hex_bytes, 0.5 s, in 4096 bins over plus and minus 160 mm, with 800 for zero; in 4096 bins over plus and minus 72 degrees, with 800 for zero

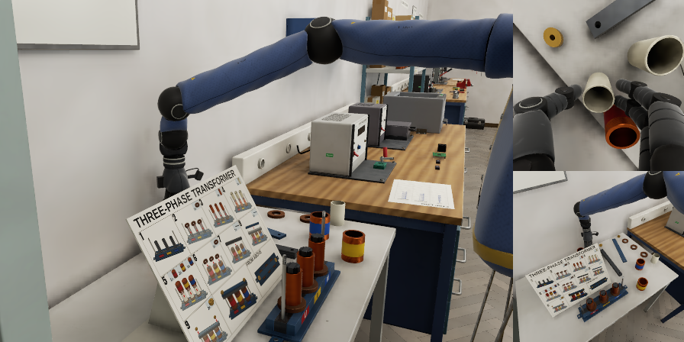R -223 494 1226, 0 100 0, 48 0 -88, 54, tips 0 -39 177, 15 37 178, -15 37 178. Base. Camera 551, 0 26 97, 100 -1 0

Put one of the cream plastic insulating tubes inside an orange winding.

7FD7FE804800800800CF88008D77E18007567E680074E7E6800800800
